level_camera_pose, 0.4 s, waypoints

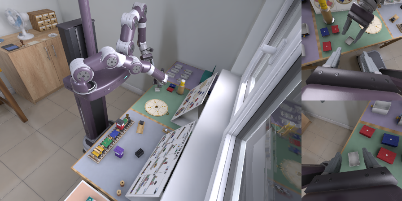R 139 827 1110, -6 73 68, 100 0 8, 65. L 64 737 1196, 39 73 -56, -83 1 -56, 62. Base. Camera 891, 6 68 73, 100 -9 0
R535707528494573568600500508065 L516684549539573444417501444062 B500500500

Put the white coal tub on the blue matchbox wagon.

R535711527495573568600500508065
